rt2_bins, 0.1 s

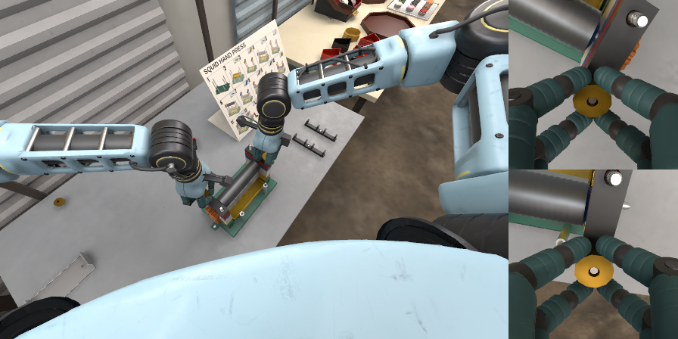R 406 -114 184, 0 0 -100, 78 -62 0, 3, tips 18 -9 131, 19 10 131, -19 10 131, -19 -8 130. L 327 81 185, 0 0 -100, -92 39 0, 1, tips 19 8 130, 19 -9 130, -19 -8 130, -19 8 131. Base. Camera 118 -14 672, 46 -10 -88, -21 -98 0

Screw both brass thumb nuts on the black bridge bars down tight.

0 128 128 128 128 128 88 246 128 127 128 128 129 128 128 128 128 128 127 128 128 127 128 128 127 88 250 128 129 128 128 127 129 128 128 128 128 128 128 128 128 128
